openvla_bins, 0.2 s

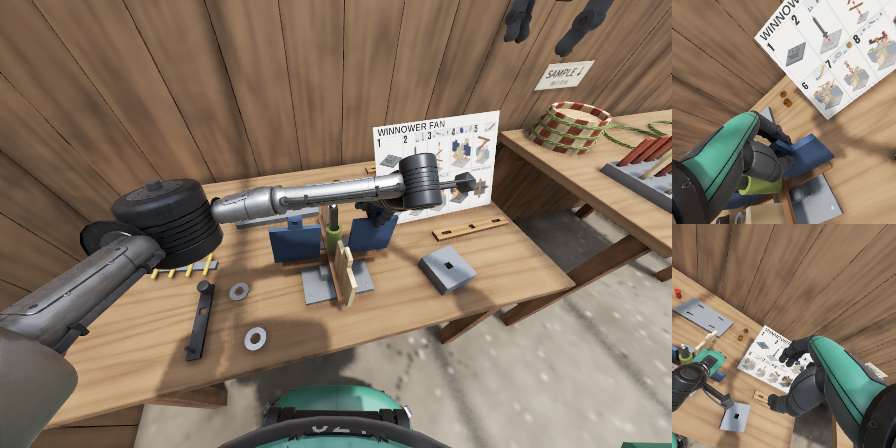R 235 -218 255, -6 66 75, -22 -74 64, 52, tips 15 13 124, 23 80 126, 7 80 126, -10 41 65, -22 39 59. L 92 -10 521, -7 65 76, 22 75 -62, 3, tips 15 -36 124, 24 -54 125, 7 -54 125, -11 -43 56, -22 -42 51. Base. Head 1 42. Camera 560, 0 -66 -75

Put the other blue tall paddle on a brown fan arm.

128 128 128 128 128 128 139 128 128 128 128 128 128 128 128 128 128 128 128 128 128 128 124 126 125 129 134 123 0 128 128 128 128 128 128 128 128 128 128 128 128 128 128 128 128 128 128 128 128
